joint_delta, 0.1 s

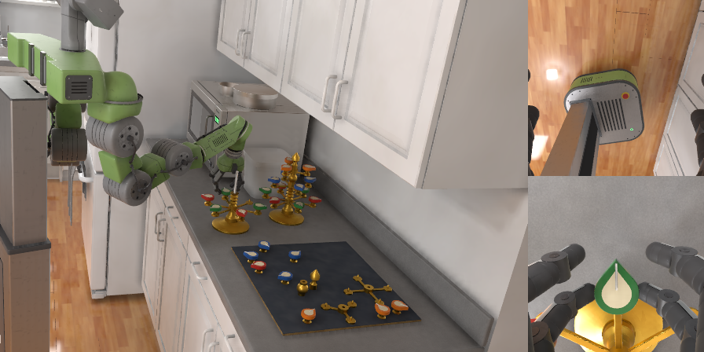R joints -18 18 76 10 53 -117 74, 598 33 104, 8 28 -96, 97 -25 1, 46, tips 18 -31 147, 18 31 147, -18 24 147, -18 -24 147. L joints 76 -40 91 60 122 145 -146, 164 534 35, 0 0 -100, 98 -21 0, 126, tips 18 74 147, 18 -74 147, -18 -74 147, -18 74 147. Torso joints 749. Base. Camera -496 -1610 893, 57 74 -35, 81 -57 13

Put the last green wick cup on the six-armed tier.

R501499500500500500500499t500500500i500500500m500513500r500487500 L500499501501500500500500 B500500500
